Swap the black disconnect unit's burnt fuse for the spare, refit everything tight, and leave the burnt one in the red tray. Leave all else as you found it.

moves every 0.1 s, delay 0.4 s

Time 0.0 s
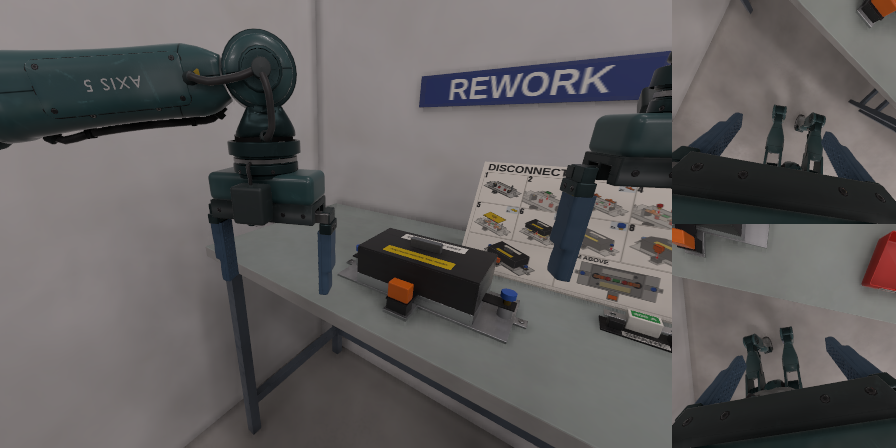C520 R563533302500600501597501474110e604493240 L483546323500600500597500475110e412503299 E514520

hold
R500498500 L500498500
R500493500e500493500 L500493500e500493500
R500486500e500485500 L500486500e500486500
R500481500e500481500 L500481500e500481500
R500476500e499480500 L500476500e501479500
R500476500e499479500 L500476500e501479499
R500479500e500480500 L500479500e500480500
R500481500e500480500 L500481500e500480500
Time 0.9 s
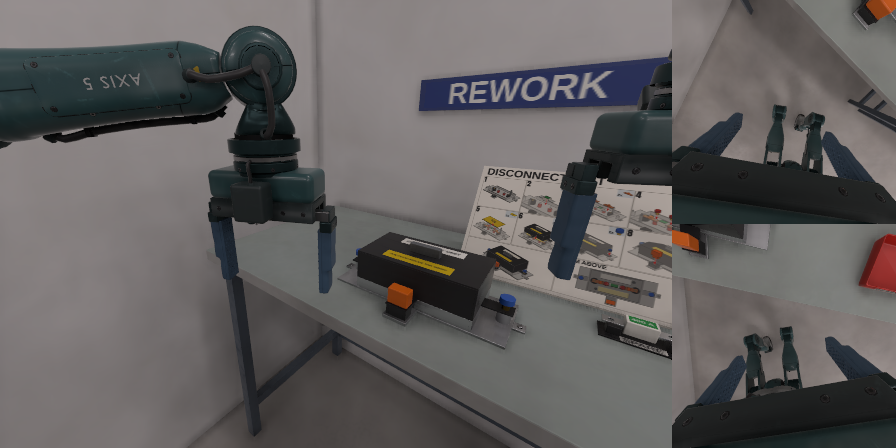C520 R563532302500600501597500474110e604494240 L483546323500600500597500475110e412504299 E514520

R500481500e500480500 L500481500e500480500
R500480500e500480500 L500480500e500480500
R500480500e500480500 L500480500e500480500
R500480500e500480500 L500481500e500480500
R500480500e500480500 L500480500e500480500
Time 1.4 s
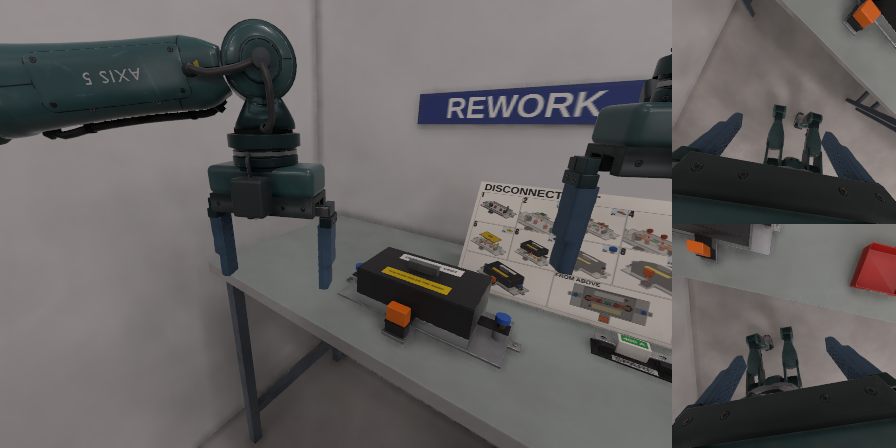C520 R563531302500600500597500474110e604494240 L483545323500600500597500475110e412504299 E514520

R500480500e500480500 L500479500e500480500
R500481500e500480500 L500480500e500480500
R500481500e500480500 L500481500e500480500
R500483500e501481500 L500484500e499481501
R500489500e502484500 L500490500e499485501
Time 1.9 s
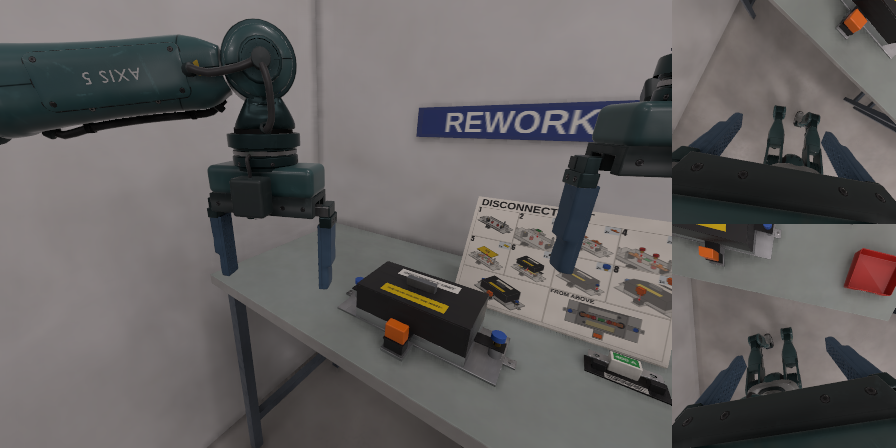C520 R563531302500600500597501474110e604493240 L483544323500600500597500475110e412502299 E514520

R500496500 L500496500
hold
hold
hold
hold
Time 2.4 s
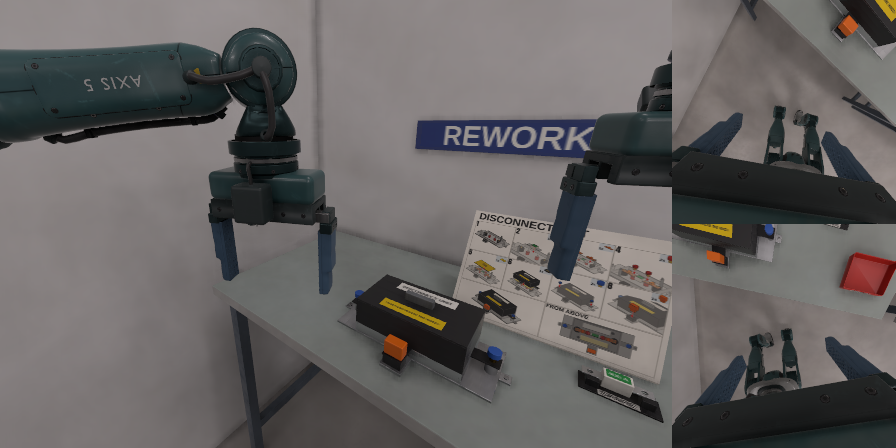C520 R563533302500600501597501474110e604493240 L483547323500600500597500475110e412503299 E514520

hold
B504503496
B511508490
B519514483
B526519477
B533522471
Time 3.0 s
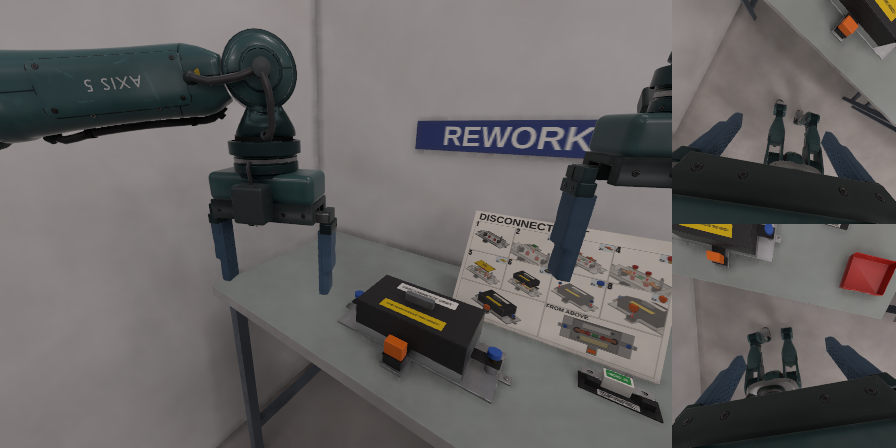C520 R563533302500600501597501474110e604493240 L483546323500600500597500475110e412503299 E514520

B538526466
B542529462
B545531459
B548532457
B550533456
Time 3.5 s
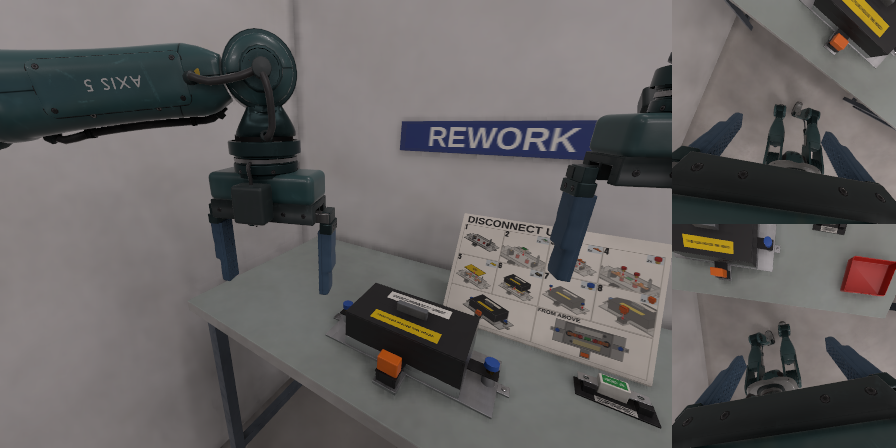C520 R563533302500600501597501474110e604493240 L483546323500600500597500475110e412503299 E514520

B550534455
B549533456
B547532458
B543529462
B539526465
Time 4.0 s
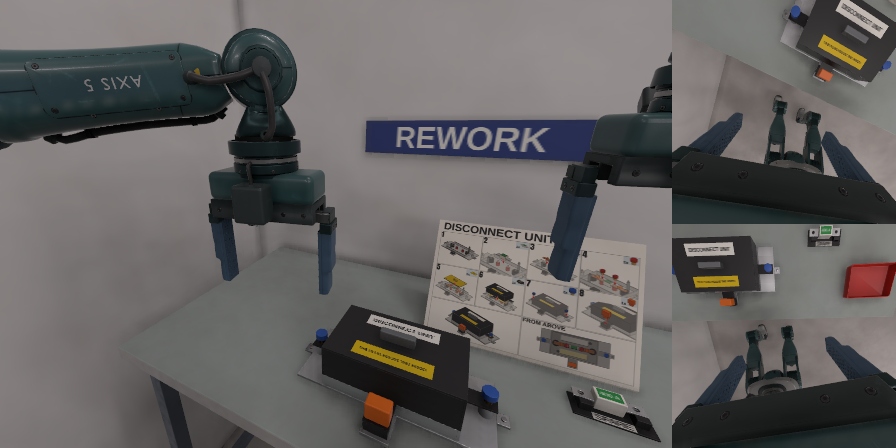C520 R563533302500600501597501474110e604493240 L483546323500600500597500475110e412503299 E514520

B534523470
B526519476
B520515481
B513509488
B506504494
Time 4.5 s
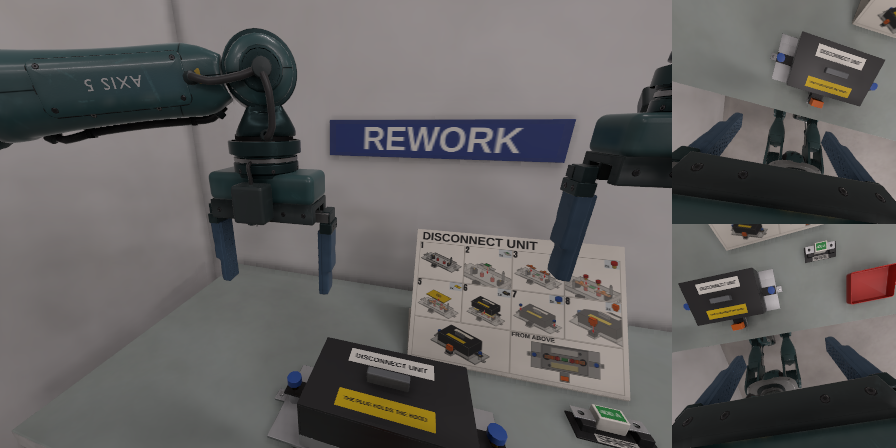C520 R563533302500600500597500474110e604493239 L483546323500600500597500475110e412503299 E514520

hold
hold
hold
hold
hold
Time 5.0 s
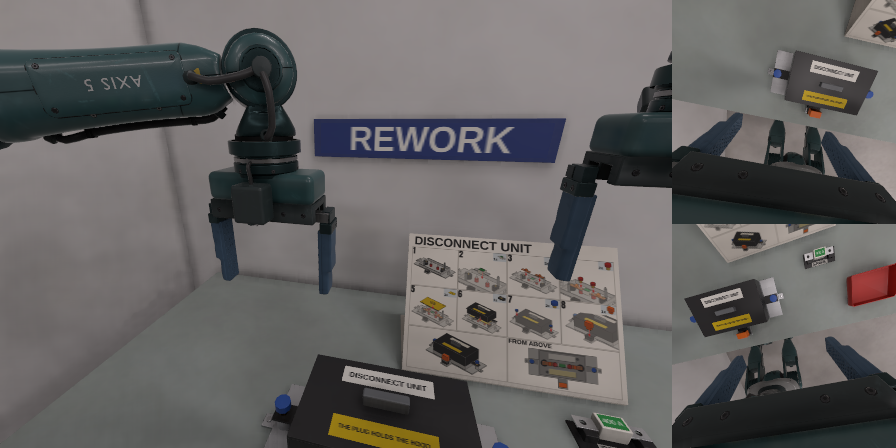C520 R563533302500600500597500474110e604493240 L483546323500600500597500475110e412503299 E514520

hold
E500501
E493514
E480542
E466574
E456596
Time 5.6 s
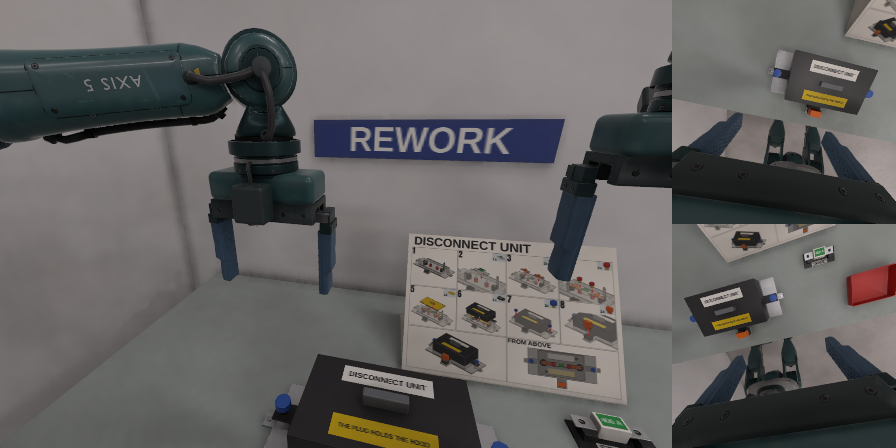C520 R563533302500600501597500474110e604493240 L483546323500600500597500475110e412503299 E514520

E455598
E463578
E478546
hold
hold
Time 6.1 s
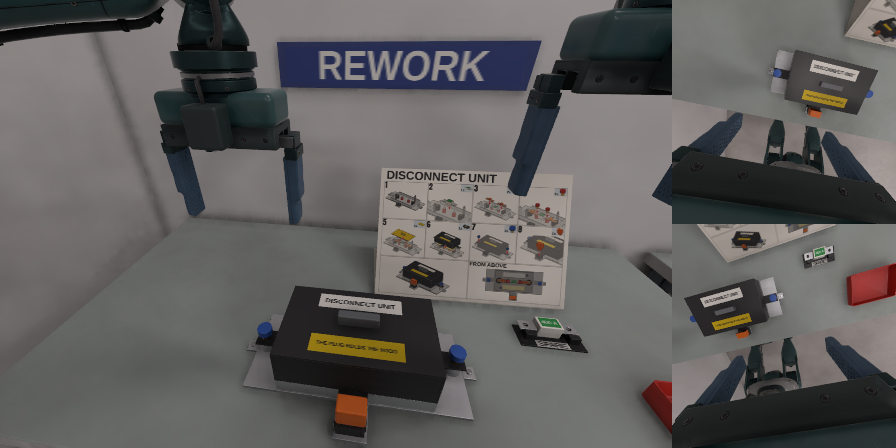C534 R554527309500600500599500486110e602487253 L472540321500600500599500486110e404497289 E507534

hold
hold
hold
hold
R503506499500515500460 L505506498500494500460
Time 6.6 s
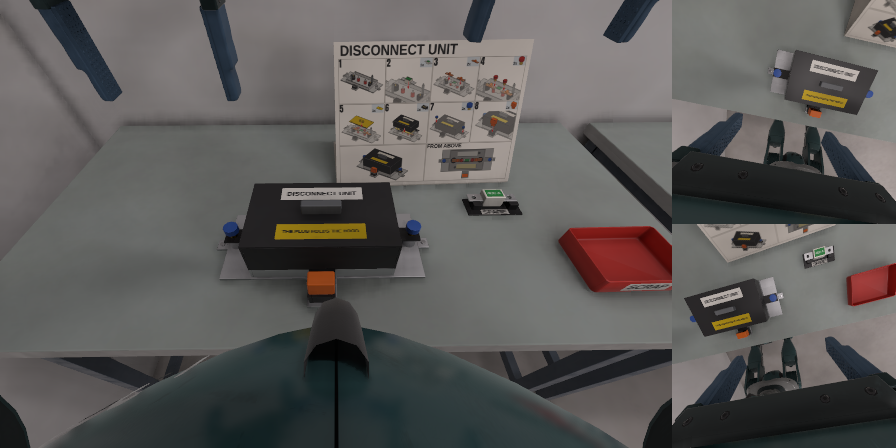C550 R543521318500600500600501499110e598482268 L460535319500600500600500499110e397492279 E500550

R507513499500532500460e508505498 L512513495500486500460
R510519498500544500460e513510500 L520521491500476500460
R511522498500551500460e514511499 L527528488500468500460
R511523498500554500460e514511499 L531534486500463500460
R512523498500555500460e515513500 L533538485500459500460
R512523498500555500467e515515500 L533540485501458499462
R512523498500555500500e514515500 L533542485501460499500
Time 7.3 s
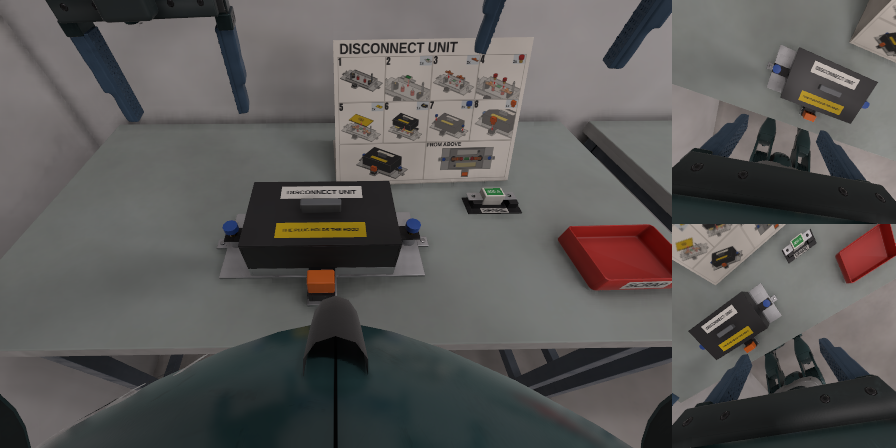C550 R546526318500600500591500458089e601484268 L465540317500600500598500520090e400490280 E500550

R511523498500556500500e514515499 L532543485500461499500
R511522498500555500500e513514499 L530542487500463499500
R512523498500555500500e512513498 L527538488500467499500
R512523498500556500500e513515498 L523533489500471499500
R511525498500556500500e512516498 L517524492500479499500
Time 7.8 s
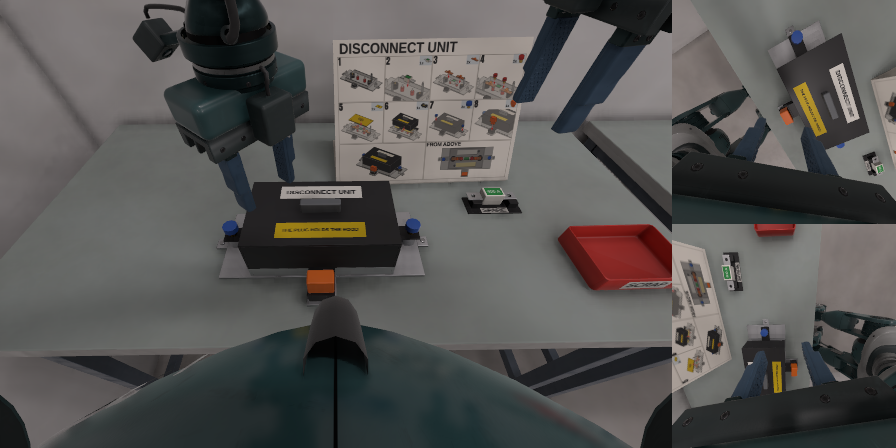C550 R553540317500600500500500400040e610493267 L484564308499600500553500585041e419483285 E500550

R511526498500555500500e512517498 L511515496500487499500
R511526498500555499500e512519499 L505507498500493500500
R511525498500554499500e511518498
R511525498500555500500e511518497
R511526498500556500500e511518496
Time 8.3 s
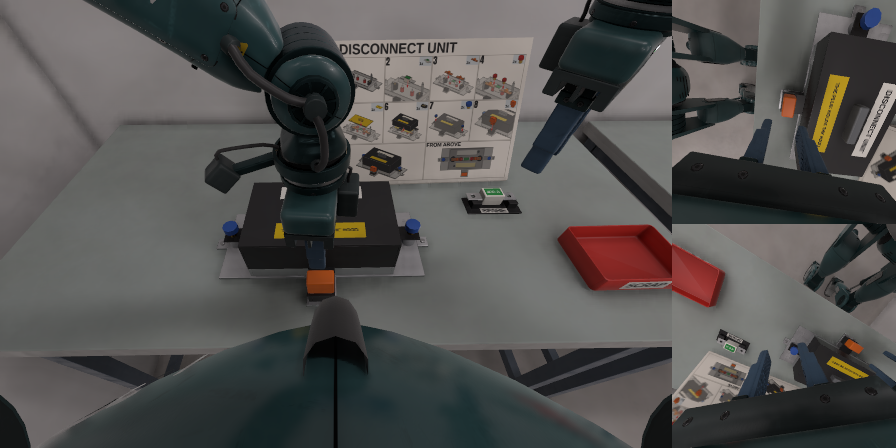C550 R559554315500600500413500450038e617501266 L496581302500600500503500600034e438481288 E500550

R512526498500555500500e511521497
R512526498500555499500e510519496
R511526498500556499500e509521497
R510525498500553500500e508518495
R509520498500543500500
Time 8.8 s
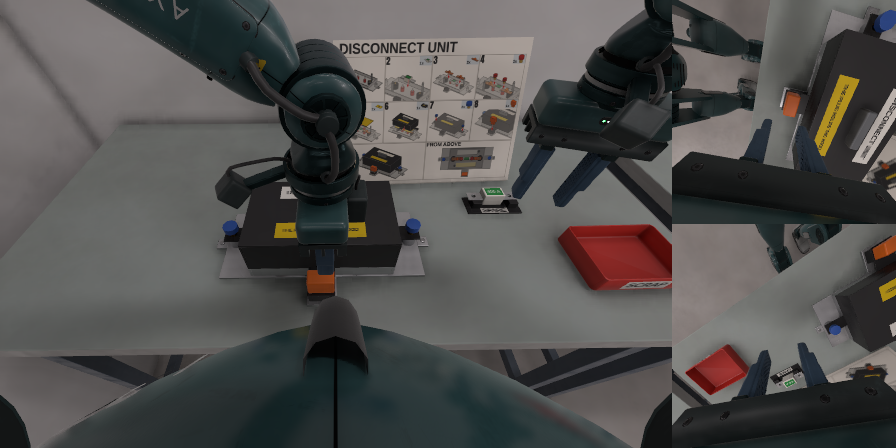C550 R565567314499600500409500541038e622509265 L496582302500600500499500600034e439481288 E500550

R507515498500532500500
R503508499500516500500
R501502500500505500500
hold
hold
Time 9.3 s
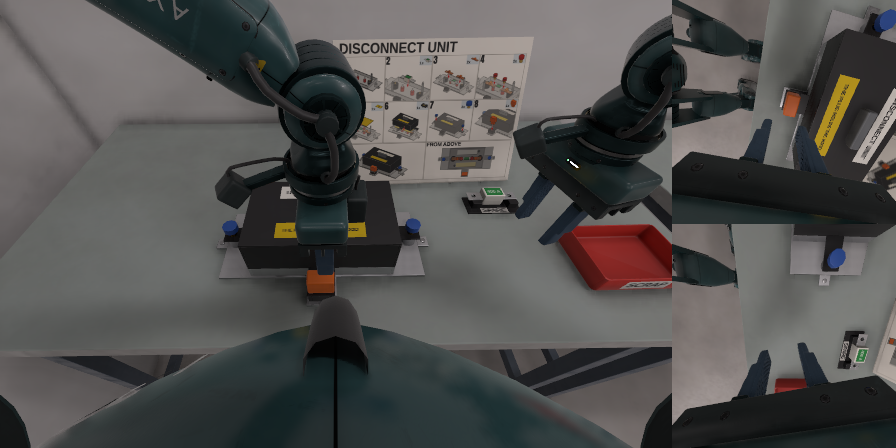C550 R571580313500600500482500598038e626519263 L496582302500600500499500600034e439481288 E500550

hold
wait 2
L498508502
L496516505
L495520506
L495522506e509507508
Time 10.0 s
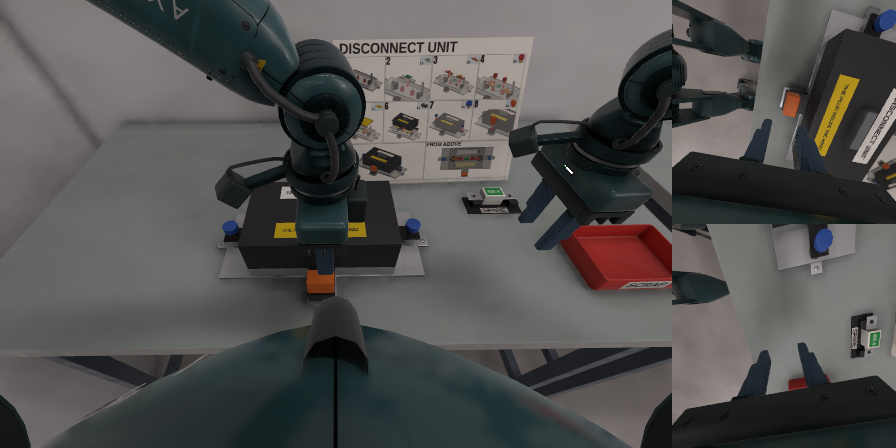C550 R571582313500600500496500600038e627520262 L496582302500600500499500600034e439481288 E500550

L496523505
L497524504
L498525502
L499524500
L500521500
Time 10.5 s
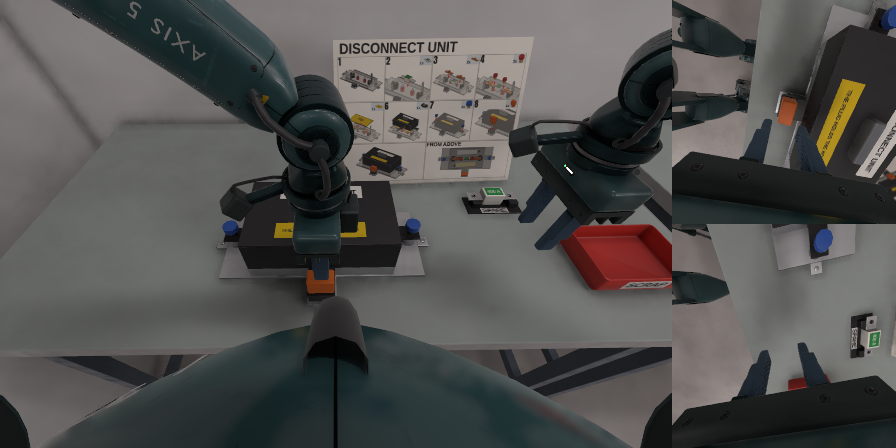C550 R571582313500600500496500600038e627520262 L494592304500600499499501600034e442485292 E500550

L500516500
L500511500
L500506500
L500502500
L500501500
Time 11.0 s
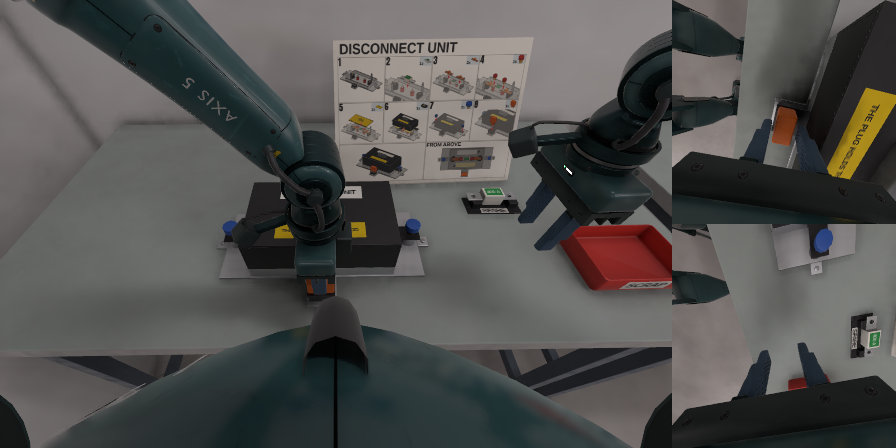C550 R571582313500600500496500600038e627520262 L494604305500600499499501600034e448490297 E500550

hold
L500500500500500500482
hold
hold
hold
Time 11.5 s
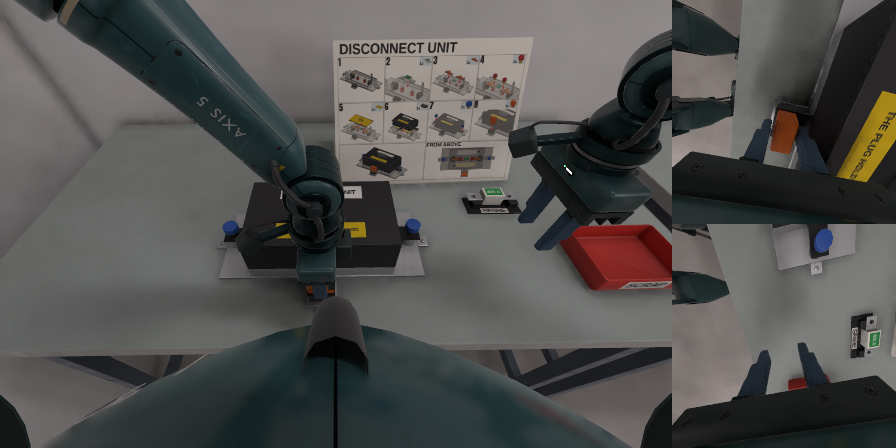C550 R571582313500600500496500600038e627520262 L494607305500600500499500600034e450491297 E500550

L500499500
L500493500
L500486500
L500482500
L500484500
L500490500
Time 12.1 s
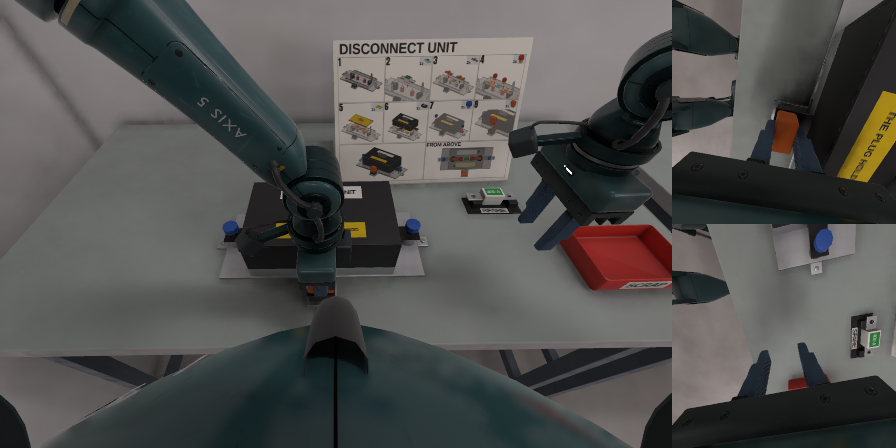C550 R571582313500600500496500600038e627520262 L494607305500600499499501600025e449491297 E500550

hold
hold
hold
R491502506500502500500 L491496501
R481505512500505500500 L480491501
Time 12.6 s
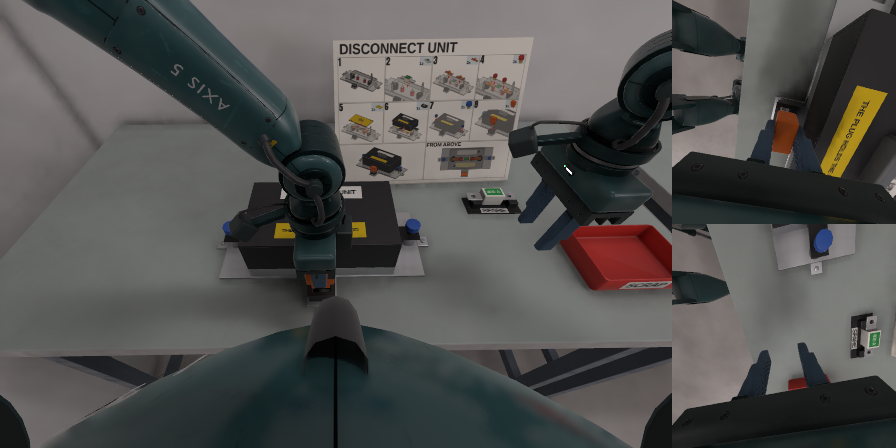C550 R571582313500600500496500600038e627520262 L494599305500600500499500600025e445488295 E500550

R470508519500507499500 L466488502
R461510525500509499500 L455487502e447498489
R456515528500511500500 L448487502e428511490
R454519529501511501500 L444489502e418524487
R458521527501510501500 L444496502e421534482
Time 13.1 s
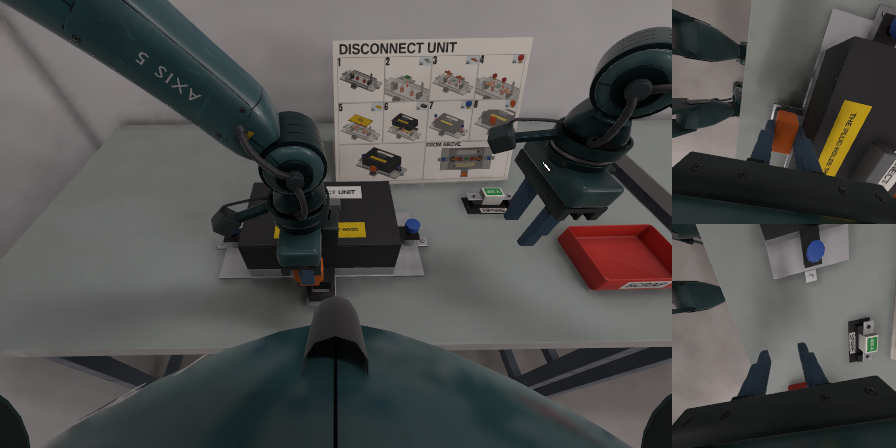C550 R566584317500600500501500600038e624518267 L488597306500600500499500600025e440486294 E500550

R464521524501509500500 L444506502e428542478
R473517518500507500500 L447519502e436553478
R483511511500504500500 L451528502e446556476
R492506505501502501500 L455530502e457554473
L461527501e467547472
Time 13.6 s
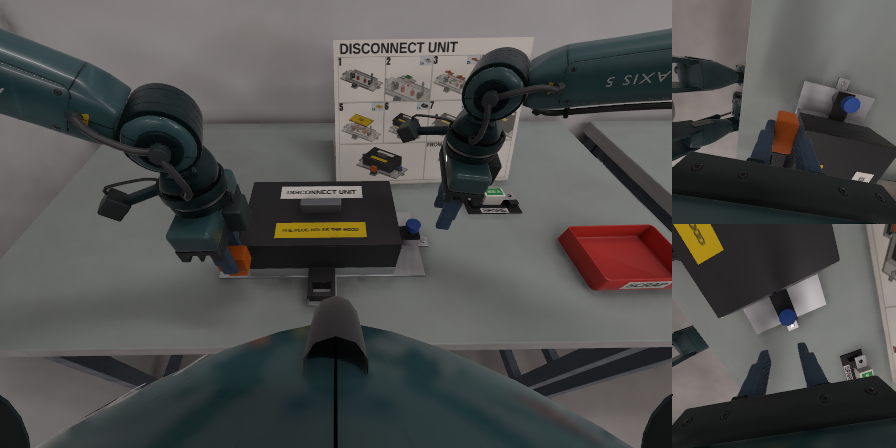C550 R543593332500600500520500598038e605513291 L459592307501600500500500600025e402494286 E500550

L473522501e480533480
L485517501e491520490
L494512501e495512496
Re501503500 L499508500e497508500
L500505500e499506500
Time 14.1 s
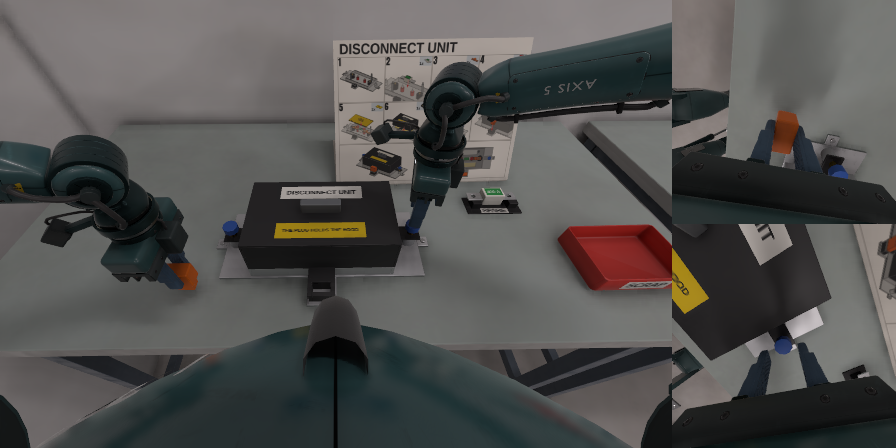C550 R536598336500600500526500597038e596515299 L435606308501600500499500600025e375523273 E500550

L500504500500500499510e500506499
L500504500500500499509
hold
hold
hold
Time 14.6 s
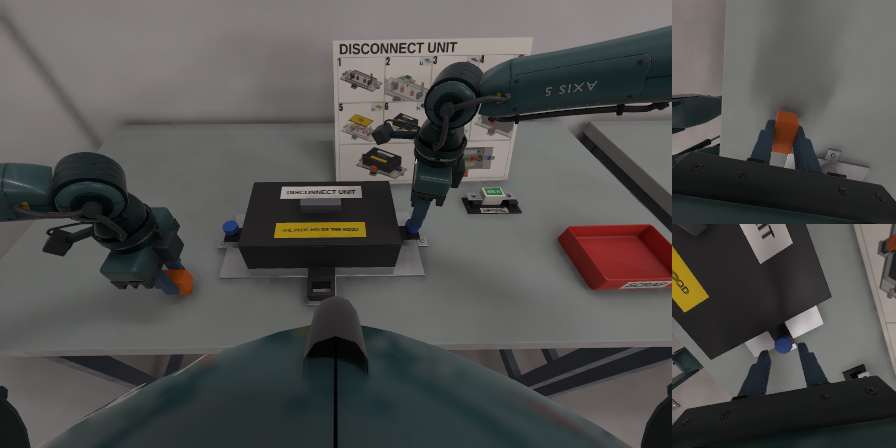C550 R536597336500600500526500597038e596516299 L432610309500600500500500600026e372530270 E500550

hold
L500490500
L501481501500501500504
L504478504500510500500
L506480508500522500500
L509485514500535501500
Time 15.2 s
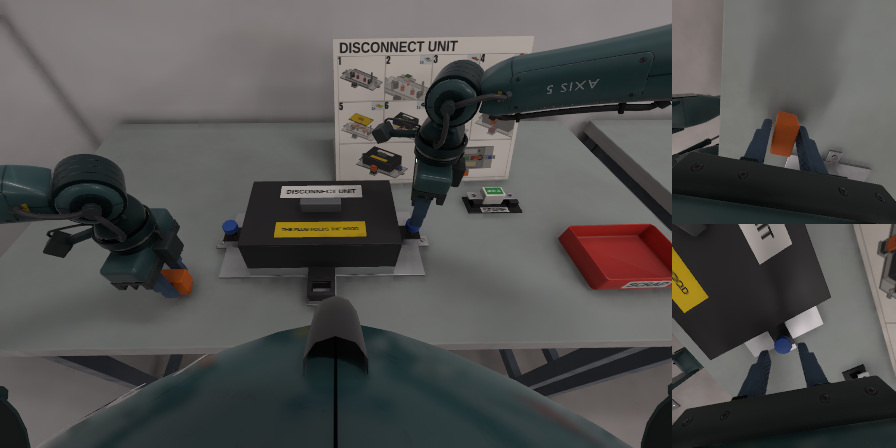C550 R536597336500600500526500597038e596516298 L432610308501600500500500600034e372530270 E500550

L512491518500544501500
L514494519500547500500e513490521
L514494519500549500500
L514495519500550500500
L514497519500549500500
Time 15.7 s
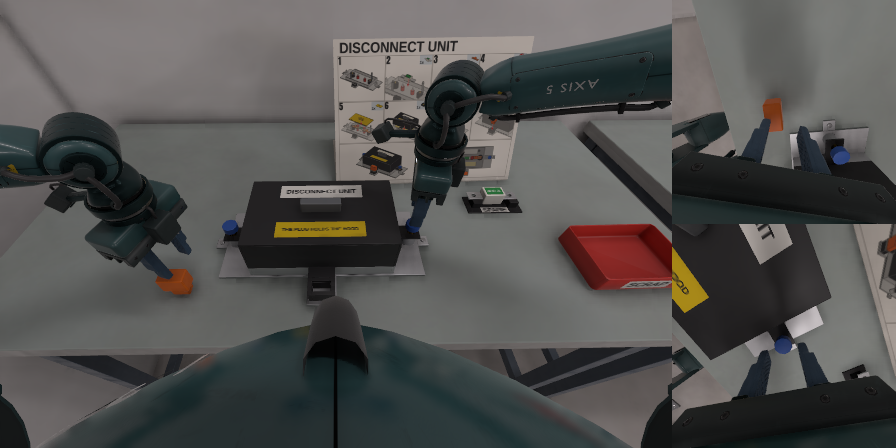C550 R536597336500600500526500597038e596516298 L436600314500600500547500588038e375526274 E500550

L514499520500550500500e514497518
L513500519500550500500e516497518
L513500519500549500500e514498516
L513500519501547500500
L511501515501538500500
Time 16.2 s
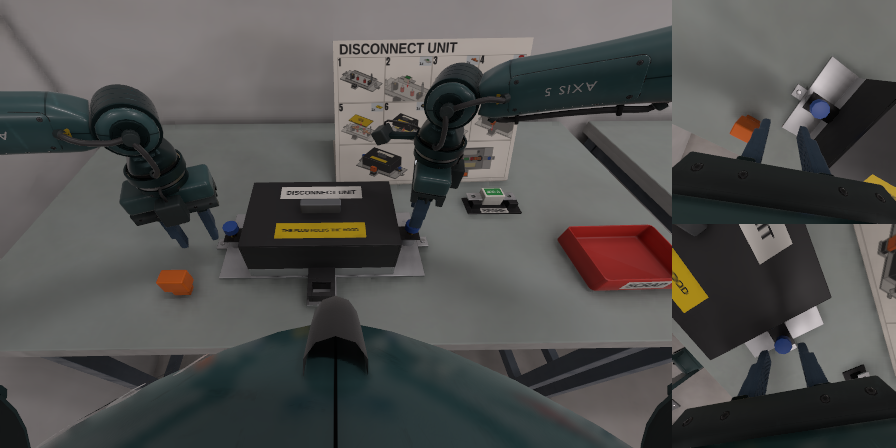C550 R536598336500600500526500597038e596516298 L443598324501600500597500524038e381524282 E500550

L507501510500526501500
L503500505500514500500
hold
L500500500
hold
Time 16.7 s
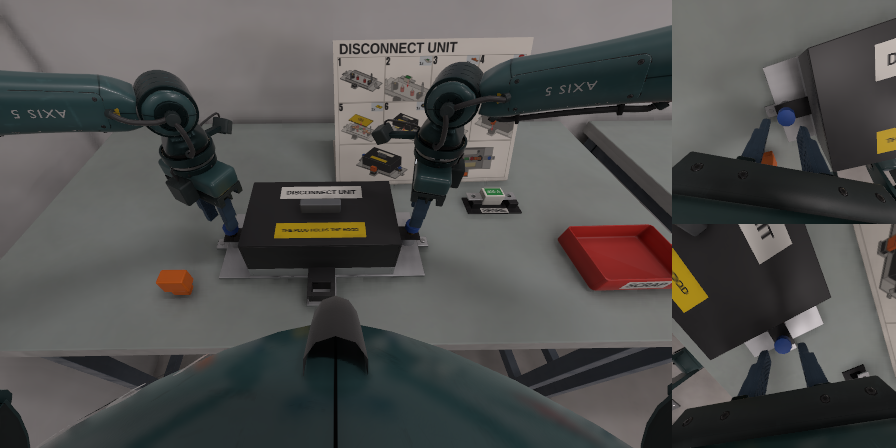C550 R536597336500600500526500597038e596516298 L450598333500600500584500446038e389524291 E500550

hold
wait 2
R500503500500485500500 L501508501500499500500
R500506499500470500500 L502516501
R500509500500466500500 L502519501500499500500
R500512499500469500500 L501517500
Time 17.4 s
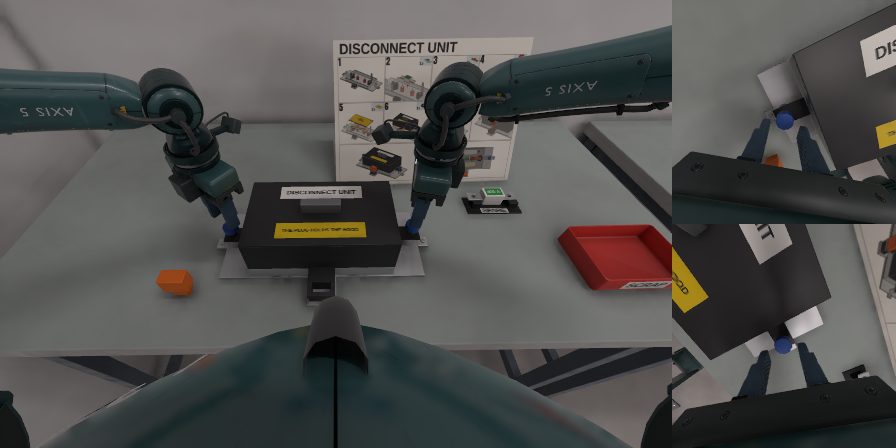C550 R536597336500600500526500597038e596516298 L451598334500600500580500439038e390525292 E500550

R500516499500481500500 L500512500
R500518500500493500500 L499507500500500500479
R500514500
R500508500500500500478 L500501500
hold
